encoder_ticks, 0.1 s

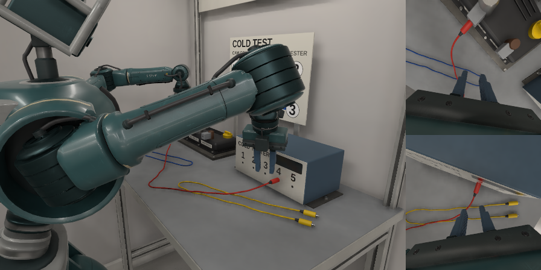R joints 113 18 -116 85 -69 65 17, 529 -48 105, 14 12 -98, 67 -74 1, 28. L joints 114 70 -107 98 -83 93 -110, 448 393 132, 3 1 -100, 67 -74 1, 28. Torso joints 356. Base. Camera 88 -644 424, 37 88 -29, 92 -40 -1
3333,2257,727,3012,1258,2788,2243,28,3344,2839,825,3166,1108,3103,796,28,356,0,0,2048

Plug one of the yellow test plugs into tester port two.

3320,2272,740,2988,1273,2833,2102,28,3340,2792,815,3163,1162,3086,937,28,355,0,0,2048
